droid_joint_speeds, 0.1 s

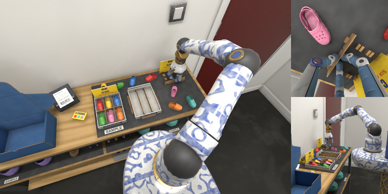R joints 60 62 56 87 -56 62 9, 535 -233 37, 0 0 -100, 100 1 0, 10, tips 0 -12 147, 11 6 147, -12 7 147. Torso joints 540. Base. Head -17 56. Camera 8 130 733, 53 -16 -83, -29 -96 0

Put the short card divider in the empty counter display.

[0.00, 0.01, -0.01, 0.00, 0.00, -0.01, 0.00, 1.00, 0.000, 0.015, 0.000, -0.010, -0.006, 0.000, 0.000, 0.000, 0.000, 0.000, 0.000, 0.000, 0.00, 0.00, 0.00]
